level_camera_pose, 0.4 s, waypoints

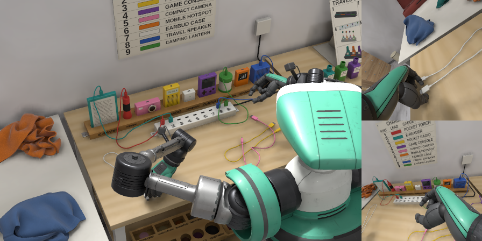R 257 1096 1330, -72 67 -17, -24 0 97, 12, tips 14 28 124, 15 65 125, 7 44 74, -10 40 66, -22 39 59. L -78 1309 1084, 0 100 0, 81 0 58, 14, tips 15 -26 124, 15 -67 125, 6 -43 74, -10 -40 66, -21 -39 60. Base. Camera 1324, 0 67 74, 100 -1 0
R564774582428567483476500597012t500500500i500500500m500500500r500500500l500500500 L481827521500600500581500558014t500500500i500500500m500500500r500500500l500500500 B500500500

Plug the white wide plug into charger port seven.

R564774583428567483476500597012 L480828521500600500581500558008t500496500i501504500l501500500
